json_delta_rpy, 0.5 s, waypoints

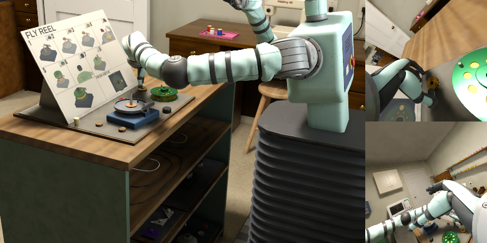R 384 -83 332, -33 93 -14, 85 36 40, 81, tips 13 -10 103, 18 89 104, 3 90 105. L 635 73 28, -1 0 -100, -43 91 0, 27, tips 13 -12 91, 13 -66 92, 5 -36 62. Camera -154 1488 601, 37 -84 -40, -91 -42 3

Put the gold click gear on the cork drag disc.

{"right": {"position": {"x": 0.3, "y": 0.1, "z": -0.1}, "rotation": {"roll": 0.0, "pitch": -0.1, "yaw": 0.0}}, "left": {"position": {"x": 0.3, "y": 0.2, "z": -17.6}, "grip": 0.32, "thumb": {"thumb_x": 0.0, "thumb_y": -1.5, "thumb_z": 0.0}, "index": {"index_x": 0.0, "index_y": 1.5, "index_z": 0.0}, "middle": {"middle_x": 0.0, "middle_y": 0.0, "middle_z": 0.1}}}
